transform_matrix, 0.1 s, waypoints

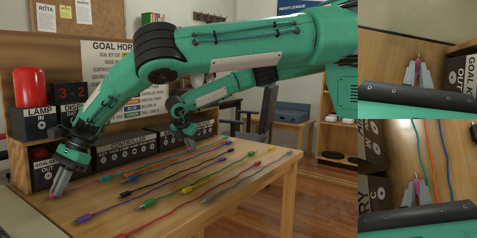R 670 35 16, 3 -51 -86, -100 2 -5, 11. L 684 611 16, 4 51 -86, 100 -2 4, 11. Base. Camera -57 955 359, 64 -74 -19, -76 -65 0
right matrix: -0.045 -0.999 0.030 0.670 -0.862 0.023 -0.507 0.035 0.506 -0.049 -0.861 0.016; gripper: 0.011
left matrix: 0.002 0.999 0.042 0.684 0.861 -0.024 0.508 0.611 0.508 0.035 -0.860 0.016; gripper: 0.011
base: 0.000 0.000 0.000

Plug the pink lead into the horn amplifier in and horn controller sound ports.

right matrix: 0.066 -0.993 0.093 0.647 -0.859 -0.104 -0.501 0.035 0.507 -0.047 -0.860 0.053; gripper: 0.000
left matrix: 0.109 0.989 0.099 0.652 0.851 -0.144 0.505 0.587 0.514 0.030 -0.857 0.067; gripper: 0.000
